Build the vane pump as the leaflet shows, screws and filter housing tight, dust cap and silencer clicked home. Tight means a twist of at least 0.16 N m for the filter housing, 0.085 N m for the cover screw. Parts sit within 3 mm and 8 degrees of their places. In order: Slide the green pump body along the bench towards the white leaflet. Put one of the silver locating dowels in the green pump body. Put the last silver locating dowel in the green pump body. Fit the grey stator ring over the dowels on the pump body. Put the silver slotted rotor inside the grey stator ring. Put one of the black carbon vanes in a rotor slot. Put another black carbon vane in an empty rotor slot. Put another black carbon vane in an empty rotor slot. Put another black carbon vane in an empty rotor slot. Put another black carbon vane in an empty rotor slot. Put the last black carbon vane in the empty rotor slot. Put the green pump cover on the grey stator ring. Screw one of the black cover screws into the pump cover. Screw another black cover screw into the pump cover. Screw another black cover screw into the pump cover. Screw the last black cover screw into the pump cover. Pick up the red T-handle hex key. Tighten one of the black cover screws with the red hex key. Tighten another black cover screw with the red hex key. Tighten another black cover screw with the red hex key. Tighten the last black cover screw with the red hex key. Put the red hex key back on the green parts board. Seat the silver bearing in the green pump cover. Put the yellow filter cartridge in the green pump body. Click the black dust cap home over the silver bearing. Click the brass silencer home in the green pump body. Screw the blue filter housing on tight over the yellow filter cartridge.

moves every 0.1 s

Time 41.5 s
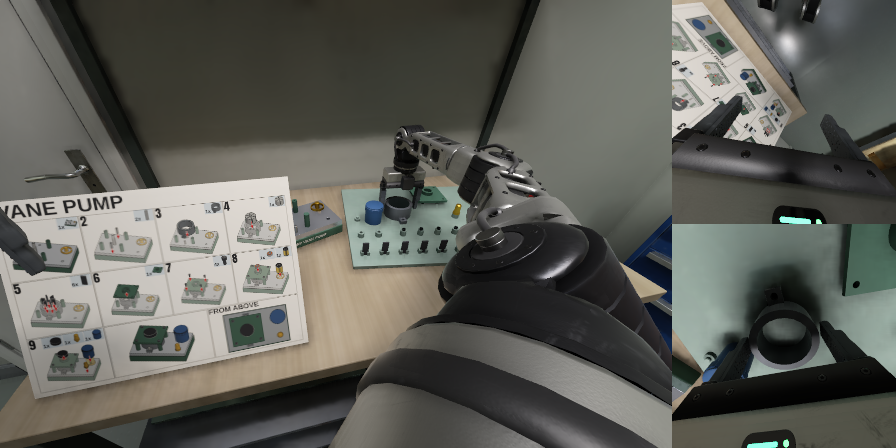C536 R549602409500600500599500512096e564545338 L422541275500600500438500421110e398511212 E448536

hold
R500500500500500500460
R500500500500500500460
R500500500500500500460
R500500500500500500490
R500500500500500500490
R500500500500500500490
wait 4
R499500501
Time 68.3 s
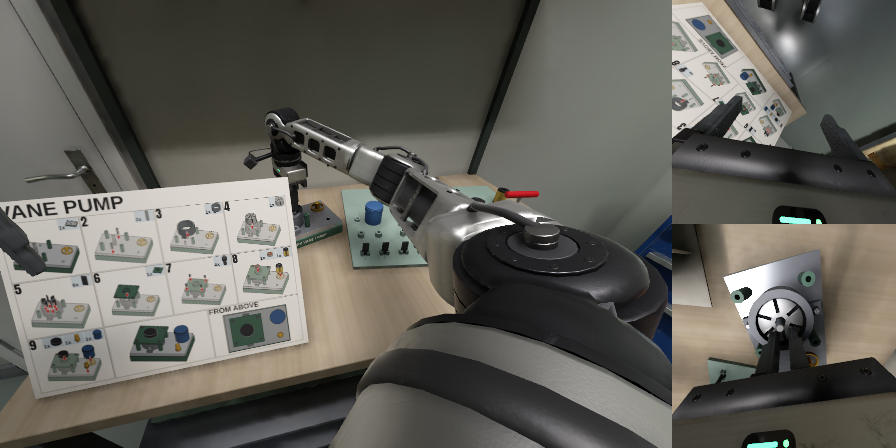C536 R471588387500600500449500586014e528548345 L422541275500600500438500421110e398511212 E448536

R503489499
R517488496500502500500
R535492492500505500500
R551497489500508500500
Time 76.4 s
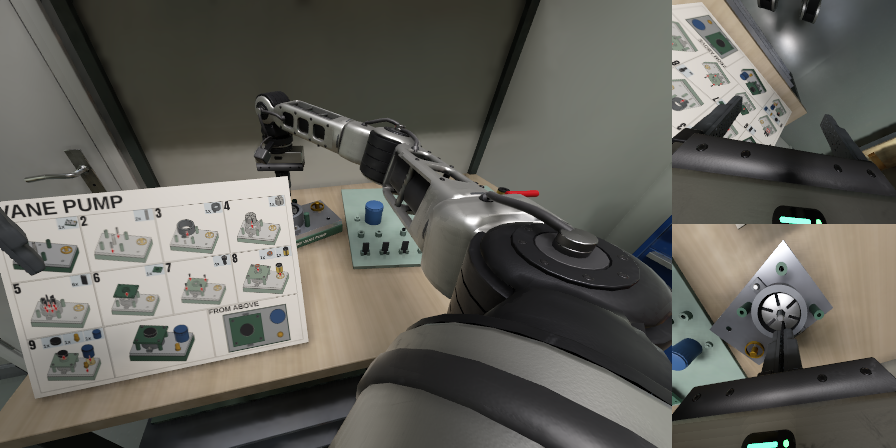C536 R466581390500600500400500499003e522537346 L422541275500600500438500421110e398511212 E448536

R500507500
R500514500
R500518500
R500516500
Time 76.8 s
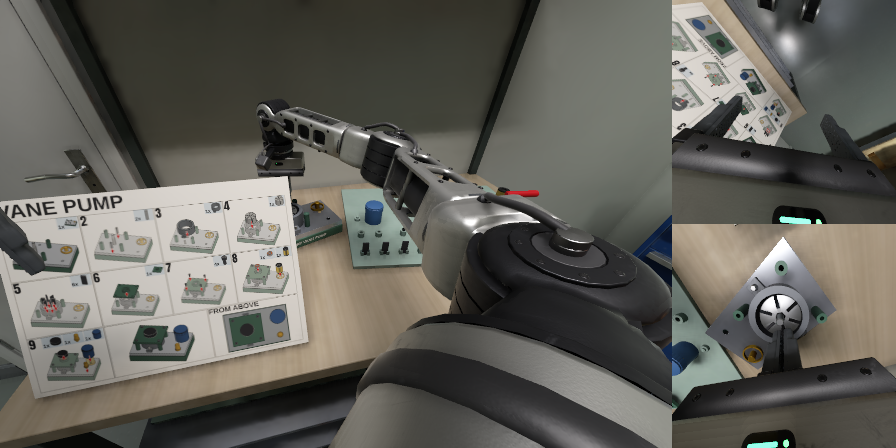C536 R466586390500600500400500499003e523539346 L422541275500600500438500421110e398511212 E448536

R500509500
R500503500500500500514
R500500500500500500511
hold
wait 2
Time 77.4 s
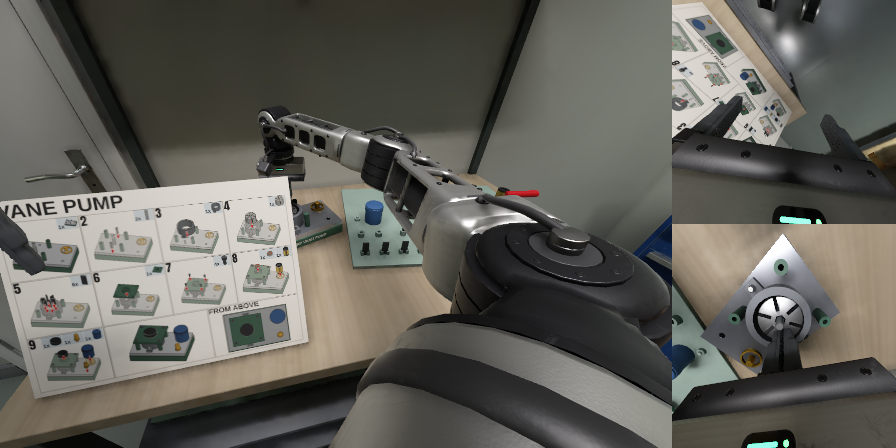C536 R466588390500600500400500499003e523540346 L422541275500600500438500421110e398511212 E448536

hold
hold
hold
R500494500
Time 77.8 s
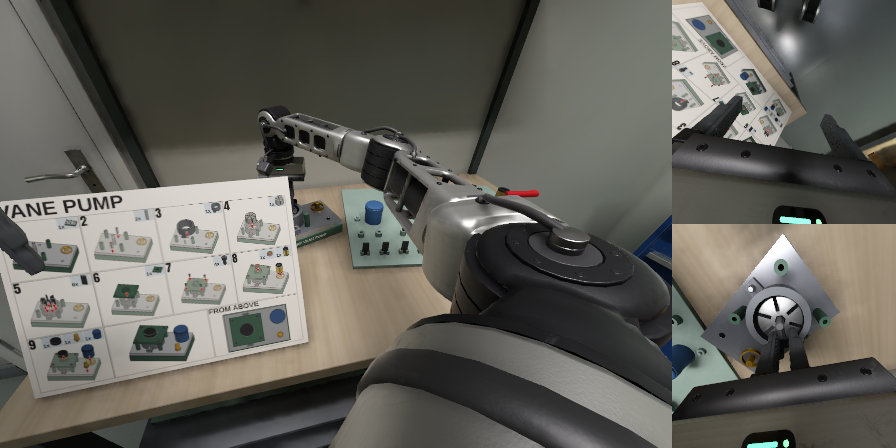C536 R466588390500600500400500499014e523540346 L422541275500600500438500421110e398511212 E448536

R502487499500502500500
R510480497500508500500
R523477494500516500500
R541487489500523500500
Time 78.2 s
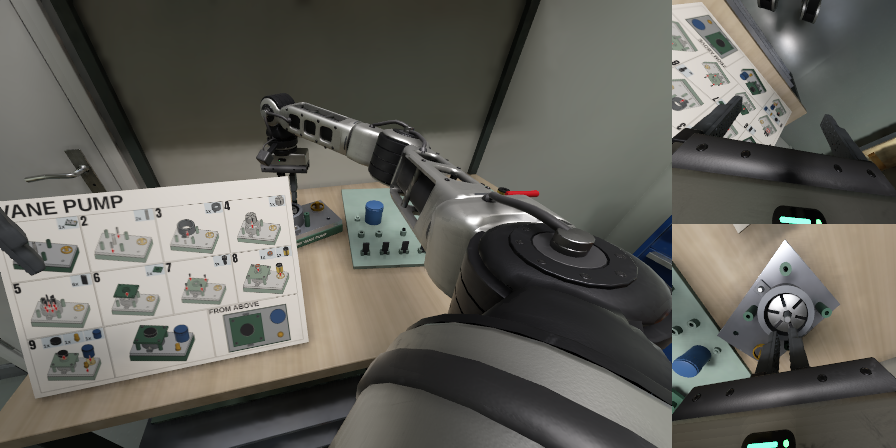C536 R471581389500600500401500511014e528538347 L422541275500600500438500421110e398511212 E448536

R554500484500527500508
R560509482499528500500
R561510482499528500500
R561511482499529500500
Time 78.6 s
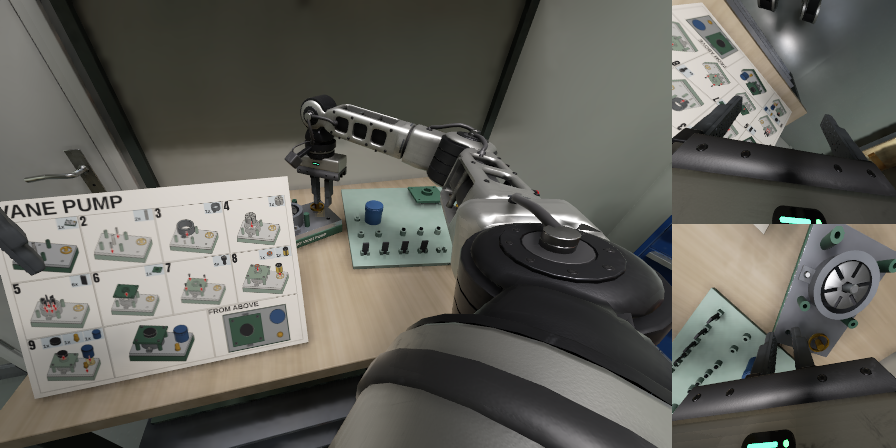C536 R495582382500600500413500549022e555538343 L422541275500600500438500421110e398511212 E448536

R561510482499529500500
R561510482499528500500
R561510482500528500500
R560511482500529500500
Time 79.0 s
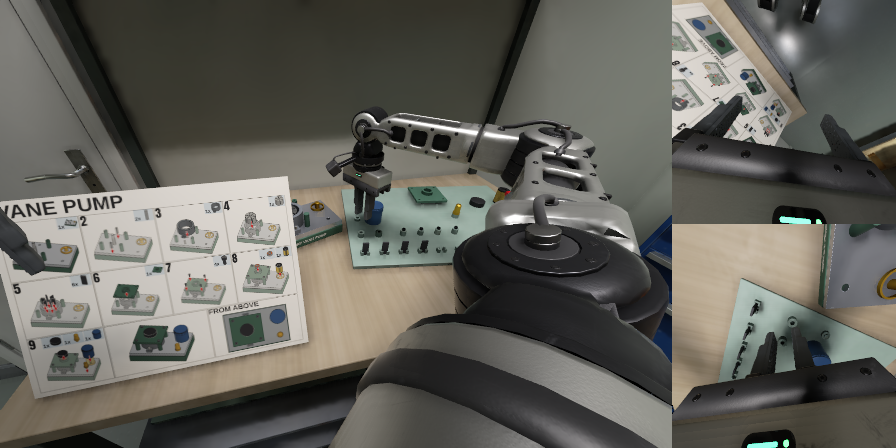C536 R520587374500600501440499580022e578533330 L422541275500600500438500421110e398511212 E448536

R560510482499529500500e540485461
R560510482499528500500e535486459
R558510482499527500500e530487459
R550509485499523499500e523489464
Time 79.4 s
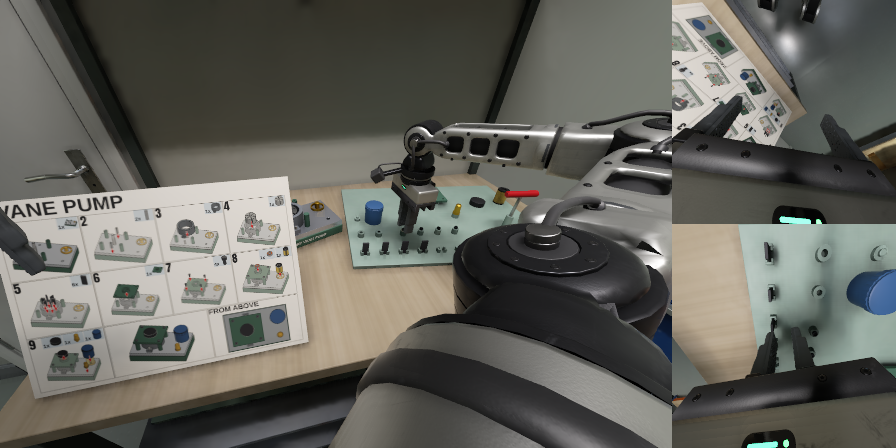C536 R546591366500600500478500598022e593526313 L422541275500600500438500421110e398511212 E448536

R538506489500518500500
R521504494500510500500
R507501498
hold
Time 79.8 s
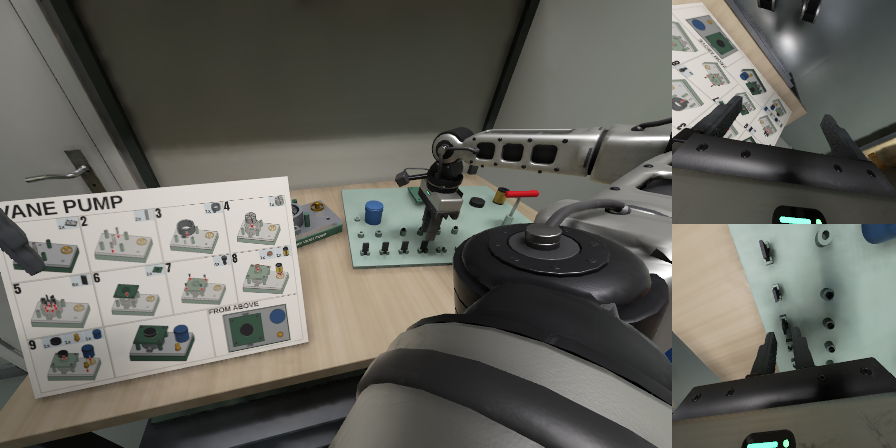C536 R556593363499600500495500600022e598524306 L422541275500600500438500421110e398511212 E448536

hold
hold
R501511500
R501521500500499500500
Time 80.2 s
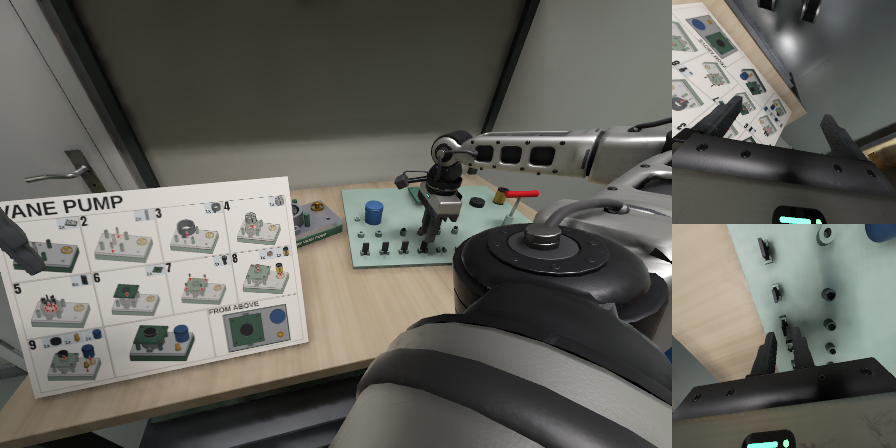C536 R556596363500600500495500600022e597524306 L422541275500600500438500421110e398511212 E448536

R500517500
hold
hold
R500500500500500500478
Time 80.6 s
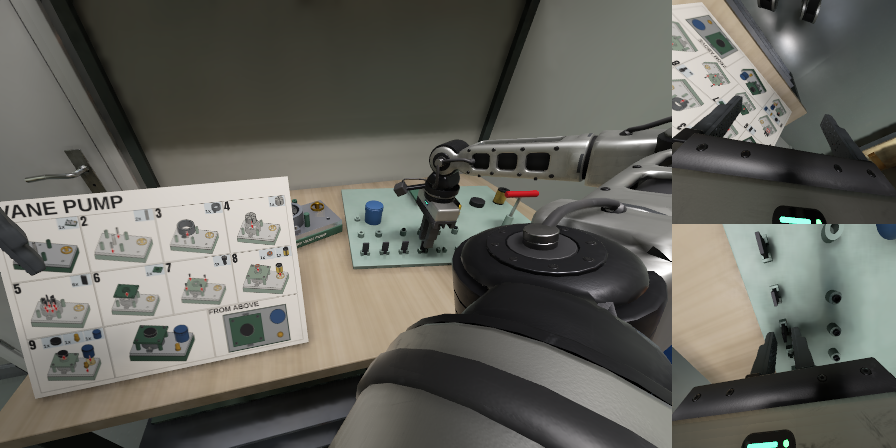C536 R556599363500600500494500600021e597524307 L422541275500600500438500421110e398511212 E448536

hold
hold
hold
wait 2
R500485500
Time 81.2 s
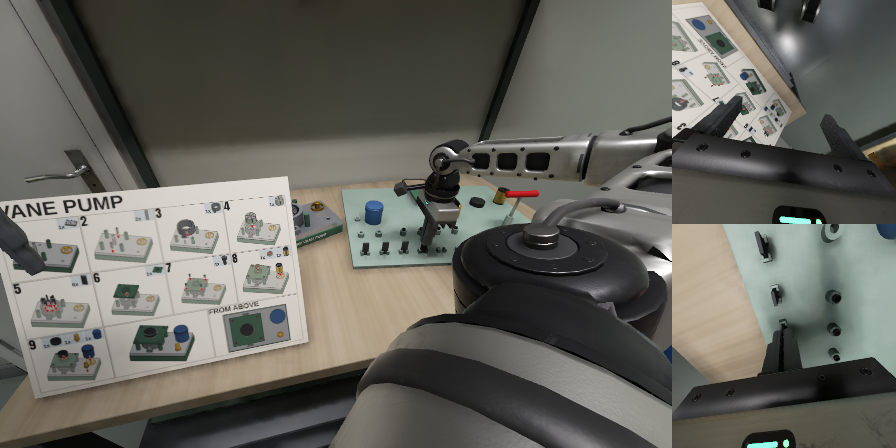C536 R556599363500600500494500600003e597524307 L422541275500600500438500421110e398511212 E448536

R497472501
R485469504500503500500
R470474508500506499500e490505519
R455480512499508499500e482511532
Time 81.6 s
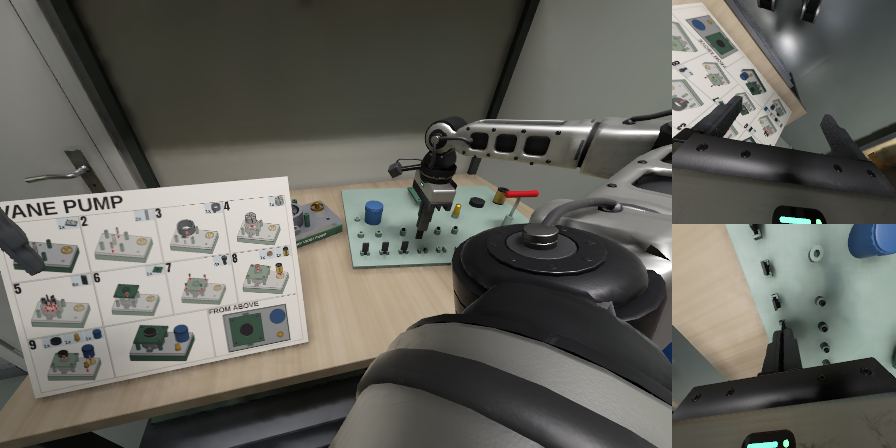C536 R550587365500600500498500600003e595524310 L422541275500600500438500421110e398511212 E448536

R446484514500509500500e474513539
R442486514500509500500e469515541
R442487514500509500500
R441486515500509501500
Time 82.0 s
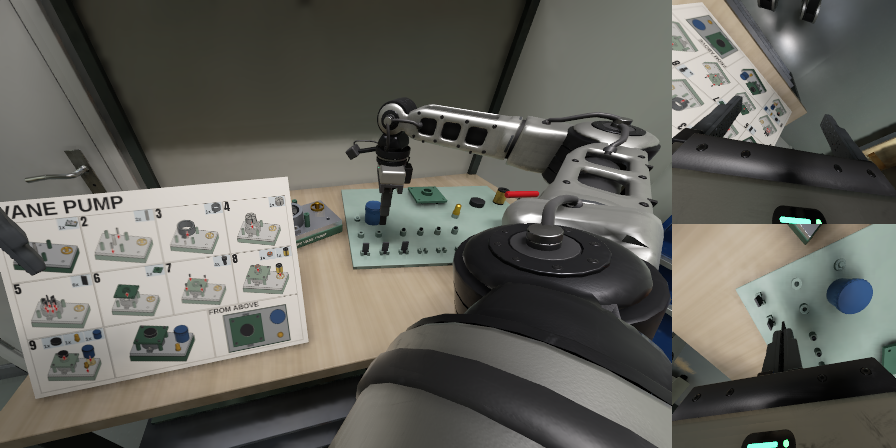C536 R526581371500600500512500599003e583531327 L422541275500600500438500421110e398511212 E448536

R442488514500509500500
R442487515501509500500
R442487515501509500500
R442486514501510500500
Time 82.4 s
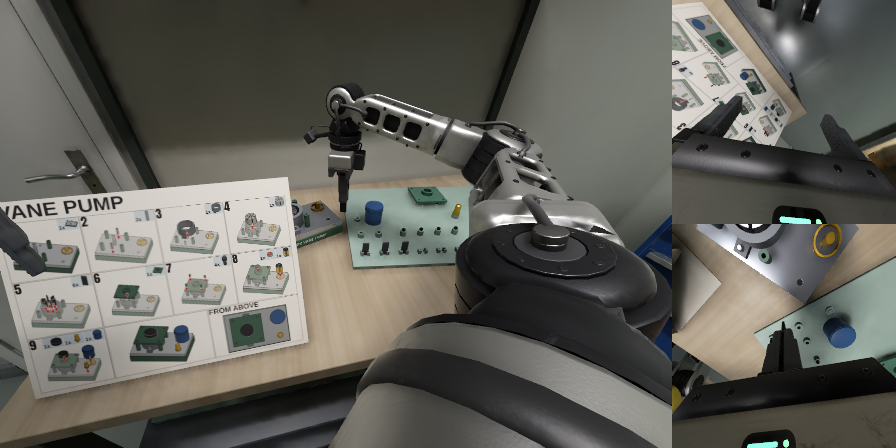C536 R502575377500600499525500597003e561537341 L422541275500600500438500421110e398511212 E448536

R442486514501509500500
R442487514501509500500
R442489515500509501500
R443497514500509501500
